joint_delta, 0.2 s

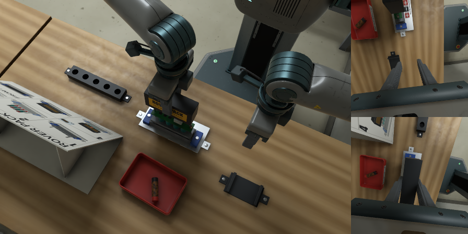R joints 114 27 -101 103 -69 85 -20, 563 -88 162, -1 -1 -100, -100 -7 1, 40. L joints 105 34 -88 111 105 -95 -8, 536 128 166, 0 0 -100, -100 -7 0, 48. Torso joints 552. Camera 884 107 879, -37 -21 -91, -51 86 1

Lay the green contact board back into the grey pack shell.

R483488495496482484506490 L501518502507503492490500
